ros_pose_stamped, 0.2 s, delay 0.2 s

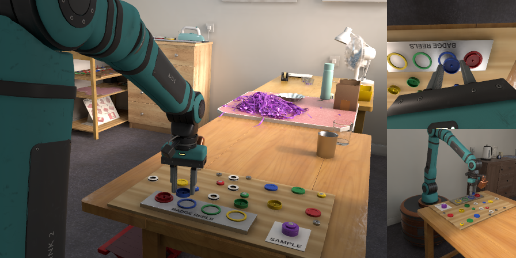R 655 -70 65, 0 0 -100, 0 100 0, 39. Camera -244 -292 508, 94 21 -29, 22 -97 3
pose: {position: {x: 0.6553, y: -0.0701, z: 0.0648}, orientation: {x: 0.000, y: -1.000, z: 0.000, w: 0.000}}
gripper: {position: 0.0389}

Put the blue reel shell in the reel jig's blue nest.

pose: {position: {x: 0.6532, y: -0.0811, z: 0.0645}, orientation: {x: 0.000, y: -1.000, z: 0.001, w: 0.001}}
gripper: {position: 0.0331}
